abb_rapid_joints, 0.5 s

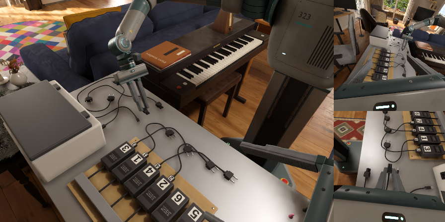R joints 82 79 -106 102 -59 52 -76, 501 -404 49, 8 58 -81, 99 -15 0, 18. L joints 64 29 -38 81 -73 82 -26, 695 65 310, -2 -88 -48, -93 -16 34, 128. Torso joints 706. Camera 913 102 647, -54 -49 -69, -70 71 4
T_ROB_R: MoveAbsJ [81.9,78.7,-105.9,102.1,-58.9,52.2,-76.4], vmax, fine, tool0;
T_ROB_R: g_MoveTo 17.9;
T_ROB_L: MoveAbsJ [64.3,28.8,-37.9,80.8,-73.4,81.7,-25.7], vmax, fine, tool0;
T_ROB_L: g_MoveTo 128.0;
Set_torso [706.3];

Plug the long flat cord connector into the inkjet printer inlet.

T_ROB_R: MoveAbsJ [86.7,79.7,-111.5,107.1,-71.2,36.7,-45.8], vmax, fine, tool0;
T_ROB_R: g_MoveTo 0.0;
T_ROB_L: MoveAbsJ [64.2,28.8,-37.9,80.8,-73.4,81.7,-25.8], vmax, fine, tool0;
